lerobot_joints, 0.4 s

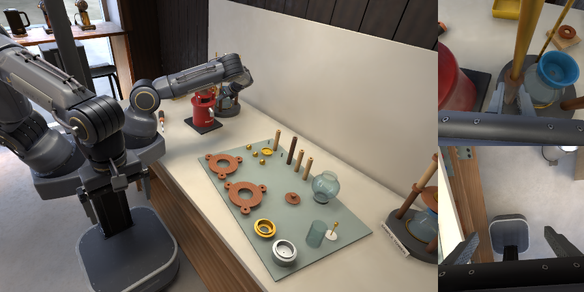R joints -33 38 -14 75 -11 76 25, 511 -57 318, 0 0 -100, 0 -100 0, 110. L joints 63 56 -61 71 7 54 95, -115 704 115, -68 -12 -72, -17 99 0, 19. Torso joints 579. Base. Camera 941 -128 781, -63 50 -60, 60 80 4
{"right_j1.pos": -33.0, "right_j2.pos": 38.1, "right_j3.pos": -13.7, "right_j4.pos": 74.8, "right_j5.pos": -10.5, "right_j6.pos": 75.7, "right_j7.pos": 24.8, "right_grip.pos": 100, "left_j1.pos": 62.6, "left_j2.pos": 55.7, "left_j3.pos": -60.9, "left_j4.pos": 70.6, "left_j5.pos": 6.9, "left_j6.pos": 54.1, "left_j7.pos": 94.9, "left_grip.pos": 17, "t1.pos": 579.0, "forward.pos": 0.0, "left.pos": 0.0, "turn_left.pos": 0.0}

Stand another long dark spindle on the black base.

{"right_j1.pos": -32.9, "right_j2.pos": 38.1, "right_j3.pos": -13.7, "right_j4.pos": 74.8, "right_j5.pos": -10.5, "right_j6.pos": 75.7, "right_j7.pos": 24.8, "right_grip.pos": 100, "left_j1.pos": 62.6, "left_j2.pos": 55.7, "left_j3.pos": -61.0, "left_j4.pos": 70.6, "left_j5.pos": 6.8, "left_j6.pos": 54.1, "left_j7.pos": 94.9, "left_grip.pos": 29, "t1.pos": 579.0, "forward.pos": 0.0, "left.pos": 0.1, "turn_left.pos": 0.0}
